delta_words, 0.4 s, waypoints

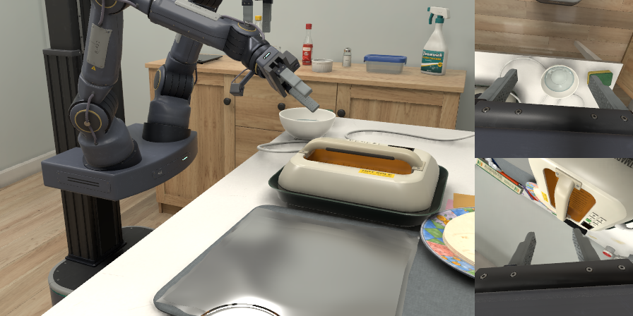R 143 216 979, 60 42 -68, 35 62 70, 56. L 52 110 1311, 0 100 0, 42 0 91, 110. Camera 396, 0 33 94, 100 0 0

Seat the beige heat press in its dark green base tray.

done
